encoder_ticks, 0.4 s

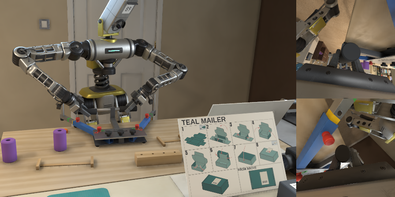R joints 36 90 -73 121 127 -46 113, 262 -236 82, -5 73 -68, -90 25 35, 28. L joints 56 40 -85 114 91 -48 135, 305 -17 80, -20 -69 -69, 96 -28 0, 34. Torso joints 419. Base. Camera 1835 -876 670, -80 53 -28, 54 84 4
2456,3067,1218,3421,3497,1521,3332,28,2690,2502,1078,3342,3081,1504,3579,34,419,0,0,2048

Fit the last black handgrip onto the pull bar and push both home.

2454,3065,1217,3420,3499,1525,3331,19,2686,2505,1080,3341,3079,1509,3579,23,419,0,0,2048
